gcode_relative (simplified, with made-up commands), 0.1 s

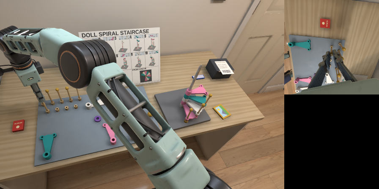R 658 249 126, 0 0 -100, 99 15 0, 13. Base. Camera 62 152 770, 52 -37 -77, -47 -88 10

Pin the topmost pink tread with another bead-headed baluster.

G91 G1 X-3.9 Y-9.5 Z14.9 A0.0 B-0.1 C-0.5 S7.8
